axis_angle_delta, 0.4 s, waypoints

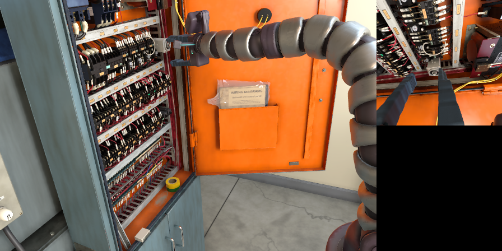R 745 -365 643, 89 -46 -5, 6 1 100, 69. Camera 157 630 833, 44 -79 -42, -89 -45 -7

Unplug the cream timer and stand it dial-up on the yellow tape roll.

position: 0.3 -0.5 1.4; rotation: 0.18 -0.81 -0.56 3.8
